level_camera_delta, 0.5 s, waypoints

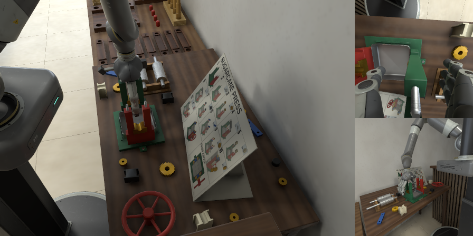R -170 741 816, -1 100 0, -26 0 97, 144, tips 0 -86 177, 30 82 179, 0 82 179, -30 83 179. Base. Camera 845, 0 73 69, 100 0 0

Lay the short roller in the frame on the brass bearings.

R506394514497523500466t500515499i500480499m500478499r500478499 B500500500
